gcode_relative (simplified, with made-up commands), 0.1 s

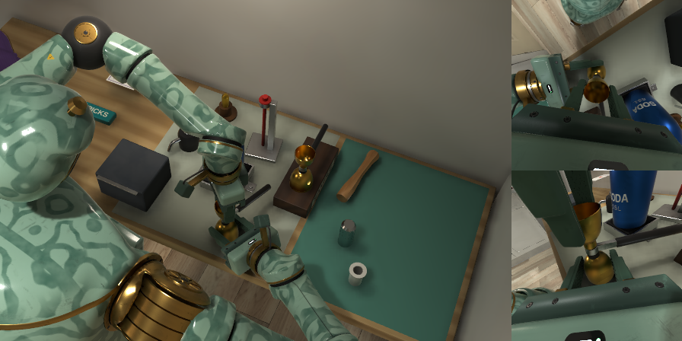R 401 -105 27, 28 89 -35, 95 -30 0, 46. L 399 -107 104, 0 0 -100, 56 83 0, 41. Base. Camera -157 -532 1188, 50 32 -81, 56 -83 2

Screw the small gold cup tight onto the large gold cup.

T1 G91 G1 X0.0 Y0.0 Z0.0 A0.0 B0.0 C0.0 S36.9
T2 G91 G1 X0.3 Y0.2 Z-0.1 A0.2 B0.0 C-0.1 S53.7
